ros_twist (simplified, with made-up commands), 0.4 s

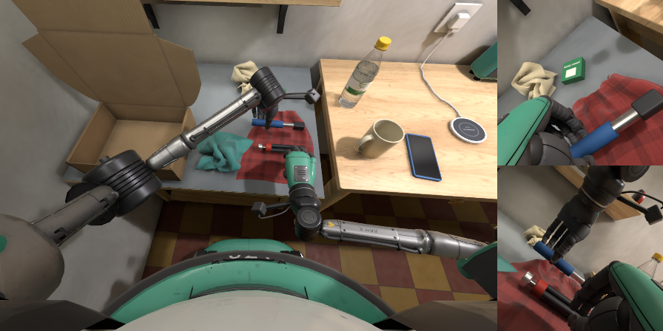R 400 -116 48, 61 -3 -79, 79 -3 61, 3, tips 15 38 124, 21 56 125, 4 56 125, -12 57 121, -28 59 110. L 531 -61 62, -10 1 -99, -99 9 11, 19, tips 15 -30 125, 21 -63 125, 4 -64 125, -12 -63 121, -28 -61 109. Base. Head 0 55. Camera 129 0 542, 45 0 -89, 0 -100 0

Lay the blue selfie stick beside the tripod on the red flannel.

right_twist: {linear: {x: -0.001, y: 0.000, z: -0.003}, angular: {x: 0.00, y: 0.00, z: -0.02}}
right_gripper: {position: 0.003}
right_thumb: {thumb_x: 0.000, thumb_y: 0.000, thumb_z: 0.000}
right_index: {index_x: 0.000, index_y: 0.000, index_z: 0.000}
right_middle: {middle_x: 0.000, middle_y: 0.000, middle_z: 0.000}
right_ring: {ring_x: 0.000, ring_y: 0.000, ring_z: 0.000}
right_little: {little_x: 0.000, little_y: 0.000, little_z: 0.000}
left_twist: {linear: {x: 0.002, y: -0.017, z: -0.013}, angular: {x: 0.00, y: -0.01, z: 0.01}}
left_gripper: {position: 0.004}
left_thumb: {thumb_x: 0.000, thumb_y: 0.000, thumb_z: 0.000}
left_index: {index_x: 0.000, index_y: 0.000, index_z: 0.000}
left_middle: {middle_x: 0.000, middle_y: 0.000, middle_z: 0.000}
left_ring: {ring_x: 0.000, ring_y: 0.000, ring_z: 0.000}
left_little: {little_x: 0.000, little_y: 0.000, little_z: 0.000}
cmd_vel: {linear: {x: 0.000, y: 0.000}, angular: {z: 0.000}}
head: {pan: 0.00, tilt: 0.00}
